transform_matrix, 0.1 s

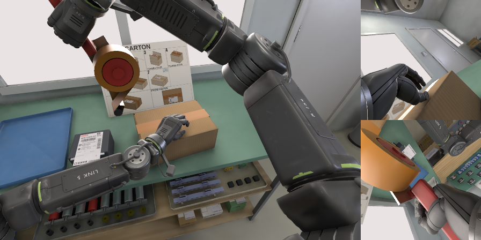R 629 -3 1226, 94 18 -29, -33 70 -63, 0, tips 8 33 87, 16 26 84, 5 25 68, -6 21 66, -15 22 65. L 496 -226 943, 39 -69 -61, -31 53 -79, 12, tips 13 -28 104, 18 -53 105, 4 -53 105, -10 -53 102, -23 -55 92. Base. Head -26 41. Camera 129 -37 1345, 68 -32 -66, -43 -90 0
right matrix: -0.087 -0.328 0.941 0.629 -0.692 0.700 0.179 -0.003 -0.717 -0.635 -0.288 1.226; gripper: 0.000; thumb: 0.008 0.033 0.087; index: 0.016 0.026 0.084; middle: 0.005 0.025 0.068; ring: -0.006 0.021 0.066; little: -0.015 0.022 0.065
left matrix: -0.865 -0.310 0.395 0.496 -0.502 0.527 -0.686 -0.226 0.005 -0.792 -0.611 0.943; gripper: 0.012; thumb: 0.013 -0.028 0.104; index: 0.018 -0.053 0.105; middle: 0.004 -0.053 0.105; ring: -0.010 -0.053 0.102; little: -0.023 -0.055 0.092
base: 0.000 0.000 0.000
head: -0.446 0.722

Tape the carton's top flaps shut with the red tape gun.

right matrix: -0.096 -0.330 0.939 0.629 -0.692 0.700 0.175 -0.005 -0.715 -0.633 -0.295 1.225; thumb: 0.009 0.040 0.081; index: 0.016 0.026 0.085; middle: 0.005 0.025 0.065; ring: -0.006 0.021 0.062; little: -0.013 0.022 0.061
left matrix: -0.865 -0.311 0.394 0.495 -0.502 0.532 -0.682 -0.225 0.002 -0.788 -0.616 0.960; gripper: 0.042; thumb: 0.012 0.002 0.105; index: 0.018 -0.052 0.105
